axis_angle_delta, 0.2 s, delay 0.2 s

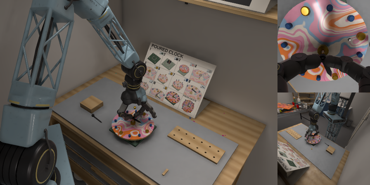R 512 330 953, 0 0 -100, 100 6 0, 6, tips 0 -17 158, 30 95 176, 0 12 160, -30 100 175. Camera 164 -515 1778, 32 74 -59, 92 -39 2

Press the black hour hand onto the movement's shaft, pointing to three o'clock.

position: 0.1 0.0 -1.4; rotation: -0.04 0.03 1.00 1.4; gripper: 0.0; thumb: 0.0 0.6 -0.4; index: 0.0 0.0 0.0; middle: 0.0 -0.9 -0.5
